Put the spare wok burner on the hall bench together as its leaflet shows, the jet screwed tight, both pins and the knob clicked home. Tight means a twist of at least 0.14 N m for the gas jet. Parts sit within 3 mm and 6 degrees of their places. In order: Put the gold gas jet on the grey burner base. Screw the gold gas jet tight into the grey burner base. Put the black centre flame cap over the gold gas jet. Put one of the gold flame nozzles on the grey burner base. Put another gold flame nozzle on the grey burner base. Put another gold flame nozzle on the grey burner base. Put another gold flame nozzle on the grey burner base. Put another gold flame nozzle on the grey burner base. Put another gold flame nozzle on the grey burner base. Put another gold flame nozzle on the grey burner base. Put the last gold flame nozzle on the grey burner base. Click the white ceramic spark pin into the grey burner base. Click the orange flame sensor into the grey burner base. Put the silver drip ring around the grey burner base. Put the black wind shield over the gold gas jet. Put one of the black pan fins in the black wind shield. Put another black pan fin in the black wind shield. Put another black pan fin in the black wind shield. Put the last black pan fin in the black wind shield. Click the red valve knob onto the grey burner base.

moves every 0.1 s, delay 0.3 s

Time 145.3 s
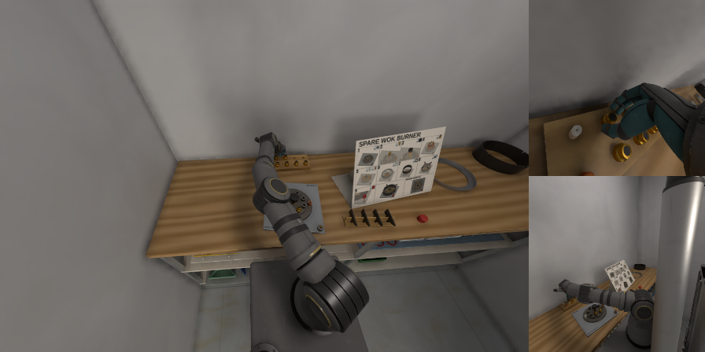C549 R518665424487598514576500565028t513519604i520560606m505560605e507606321

Rt500505500i500494500m500496500
Rt500505500
Rt500505500i500494500m500496501
Rt500499500i500494500m500496501
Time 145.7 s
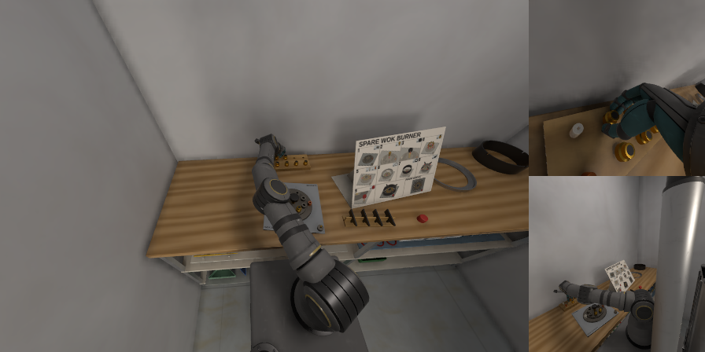C549 R518666424488598514576500565026t513520605i520558606m505559605e507607321

Ri500499500m500496501
Rm500495500
Rm500494499
Rm500494500
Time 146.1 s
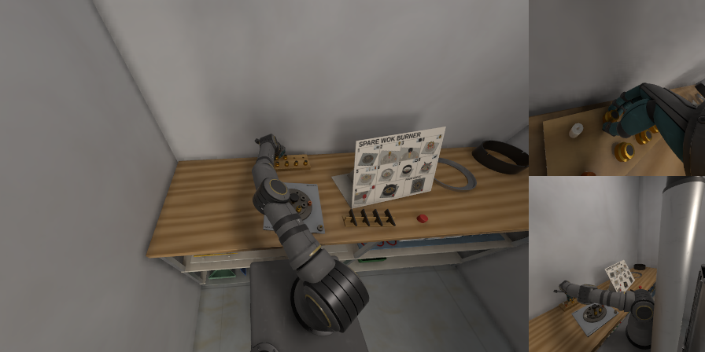C549 R519665424488598514576500565020t513521605i520553606m505555606e507607321

Rt500505499i500497499m500499499
Rt500512497i499494498m500498498
Rt501517495i499492497m500495497
R500498500t501517496i499492498
